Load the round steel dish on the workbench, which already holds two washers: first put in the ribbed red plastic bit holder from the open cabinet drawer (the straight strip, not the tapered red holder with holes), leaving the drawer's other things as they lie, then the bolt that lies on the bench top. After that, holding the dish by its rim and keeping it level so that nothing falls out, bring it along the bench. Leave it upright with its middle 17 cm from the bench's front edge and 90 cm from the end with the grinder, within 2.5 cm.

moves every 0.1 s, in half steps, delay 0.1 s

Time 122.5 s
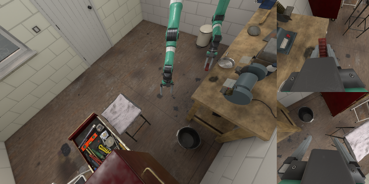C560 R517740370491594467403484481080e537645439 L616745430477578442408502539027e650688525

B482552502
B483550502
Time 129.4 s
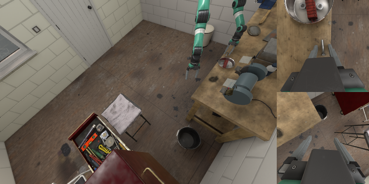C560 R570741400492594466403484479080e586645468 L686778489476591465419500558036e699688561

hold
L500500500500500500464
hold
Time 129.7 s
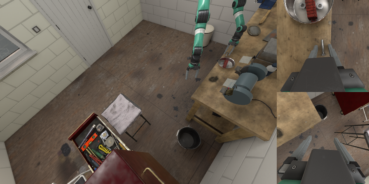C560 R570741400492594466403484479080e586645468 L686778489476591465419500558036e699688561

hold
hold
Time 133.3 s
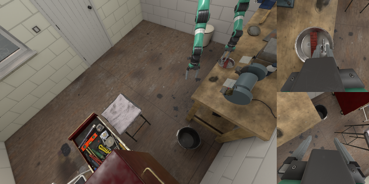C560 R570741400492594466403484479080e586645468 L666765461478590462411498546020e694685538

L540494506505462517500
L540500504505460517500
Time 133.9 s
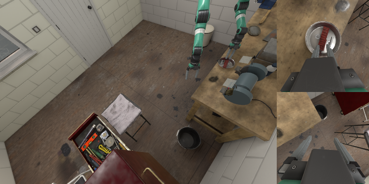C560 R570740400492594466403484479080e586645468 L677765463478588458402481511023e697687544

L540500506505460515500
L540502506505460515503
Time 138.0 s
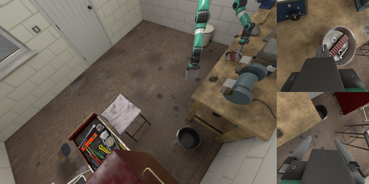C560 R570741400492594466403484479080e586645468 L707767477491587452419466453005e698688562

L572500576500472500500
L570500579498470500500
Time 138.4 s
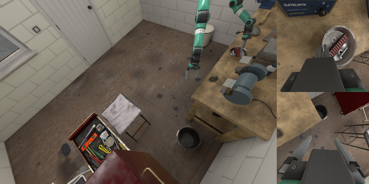C560 R570740400492594466403484479080e586645468 L720767491500587451428466439005e692687570

L567500581500462500500
L570500579500460500500
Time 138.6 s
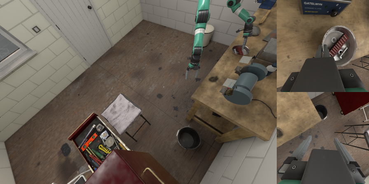C560 R570741400492594466403484479080e586645468 L726767498506587452435466432005e688686571

L572500578498460502500
L577502575500458502500
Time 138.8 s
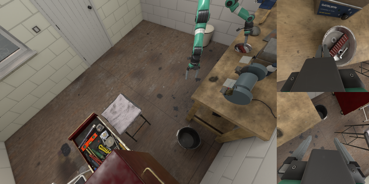C560 R570741400492594466403484479080e586645468 L734767507513587453446466423005e684685570

L577502571500456500500
L576502567500454500500
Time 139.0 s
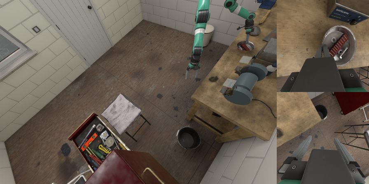C560 R570740400492594466403484479080e586645468 L739767512517587454454466418005e682685567

L575504562498454500500
L574506560498456500500
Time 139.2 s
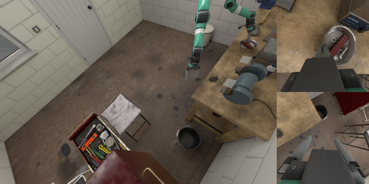C560 R570740400492594466403484479080e586645468 L747768519525587458470466411005e682685564

L568512555500460500500
L549522541500470500500
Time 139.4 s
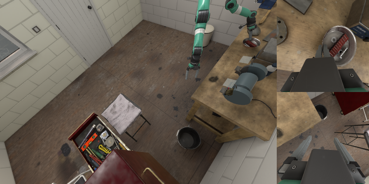C560 R570740400492594466403484479080e586645468 L752768523530587461478466408005e683686562

L530530524500482500500
L514532509498490500500
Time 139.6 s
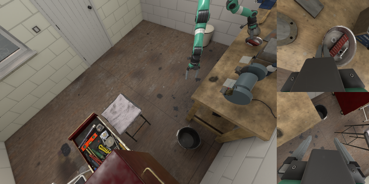C560 R570741400492594466403484479080e586645468 L757770527533587464487467407005e685686561

L505524503
L502514500
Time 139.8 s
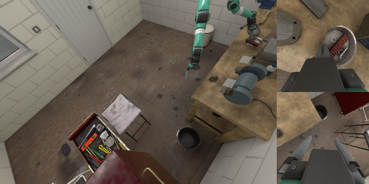C560 R570741400492594466403484479080e586645468 L758774528534587465489467406005e687687561

hold
hold
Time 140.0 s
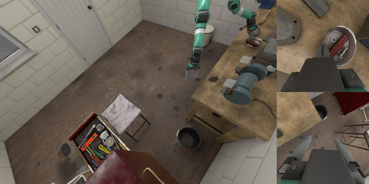C560 R570741400492594466403484479080e586645468 L758775528534587465490466407005e687687560

hold
L500498500
hold
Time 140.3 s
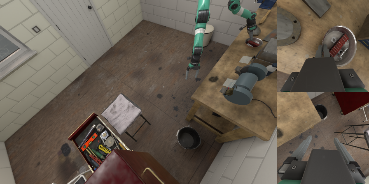C560 R570741400492594466403484479080e586645468 L758775528534587465490466406005e687687560

hold
hold
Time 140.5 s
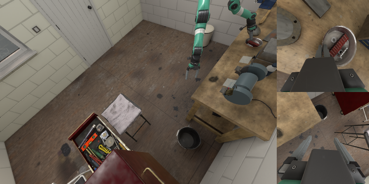C560 R570741400492594466403484479080e586645468 L758775528534587465490466406005e687687560

L500498500500500500500
hold
hold
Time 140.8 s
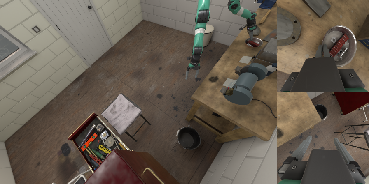C560 R570740400492594466403484479080e586645468 L758774528534587465490467406005e687687560

hold
L500500500498500500519
hold
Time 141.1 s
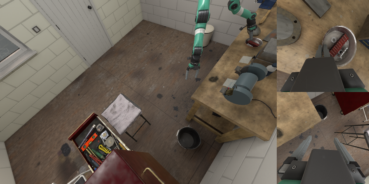C560 R570740400492594466403484479080e586645468 L758774528534587465490467406005e687687560

hold
hold
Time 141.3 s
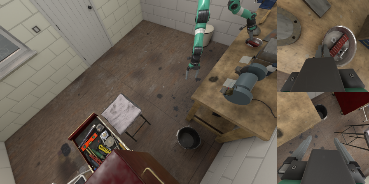C560 R570740400492594466403484479080e586645468 L758774528534587465490466406021e687687560

L498498500
L495492503
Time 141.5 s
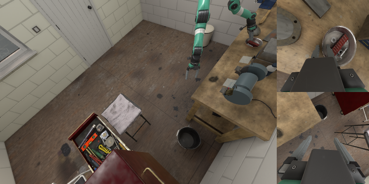C560 R570741400492594466403484479080e586645468 L758774528534587465490466406024e687687560

L493484507
L487470512
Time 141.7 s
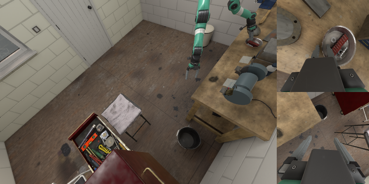C560 R570741400492594466403484479080e586645468 L758774528534587465490466406024e686687560

L479458514500502500508
L467448514
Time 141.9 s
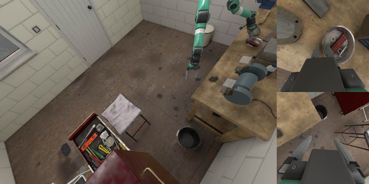C560 R570741400492594466403484479080e586645468 L756771529534587465490466406024e682686561

L453446511500500500521
L442448505
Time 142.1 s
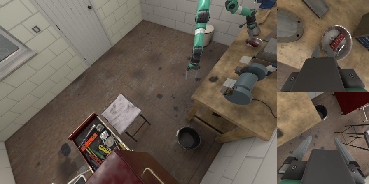C560 R570741400492594466403484479080e586645468 L753766531534587464489466407038e677684561

L437456497500500502505
L448468496
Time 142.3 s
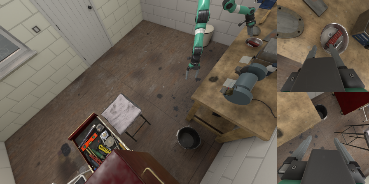C560 R570741400492594466403484479080e586645468 L748761531534587465490466406050e671682563

L464480495
L484490497
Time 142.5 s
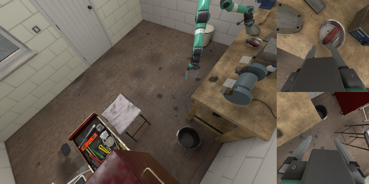C560 R570741400492594466403484479080e586645468 L743758531533587465490466406050e667680565

L494496499
hold
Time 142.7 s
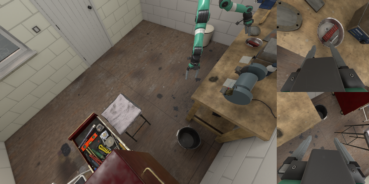C560 R570741400492594466403484479080e586645468 L742758530533587465490466407050e667680565

hold
hold
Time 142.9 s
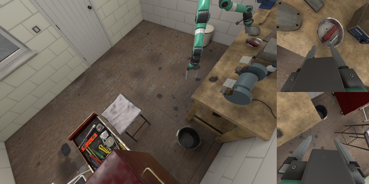C560 R570741400492594466403484479080e586645468 L742758530533587464489466407050e667680565

hold
hold
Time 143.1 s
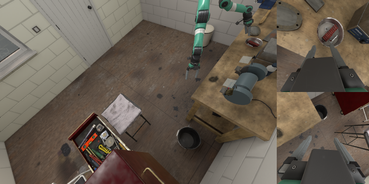C560 R570741400492594466403484479080e586645468 L742758530533587464489466407050e667680565

hold
hold
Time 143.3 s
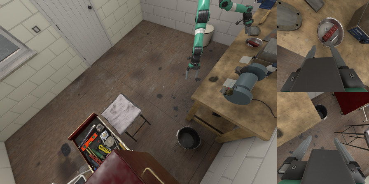C560 R570741400492594466403484479080e586645468 L742758530533587464489466407050e667680565

hold
hold
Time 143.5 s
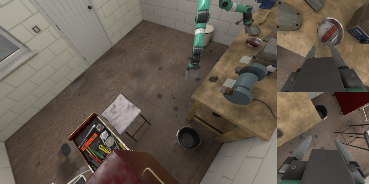C560 R570741400492594466403484479080e586645468 L742758530533587464489466407050e667680565

hold
hold
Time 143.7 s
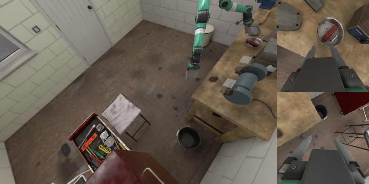C560 R570741400492594466403484479080e586645468 L742758530533587464489466407050e667680565

done
